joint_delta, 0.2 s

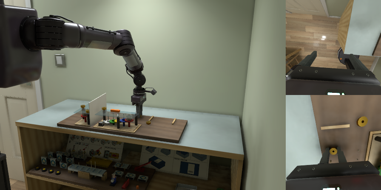R joints 84 34 -121 50 -59 17 22, 589 -364 33, 0 0 -100, -100 0 0, 24. L joints 142 57 -147 93 -78 25 115, 481 421 290, 0 0 -100, 0 -100 0, 110. Torso joints 839. Base. Camera -648 -799 497, 92 31 -25, 32 -95 0

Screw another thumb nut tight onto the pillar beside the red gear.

R518510502519483497498476 L501501500501500500500500 B500500500
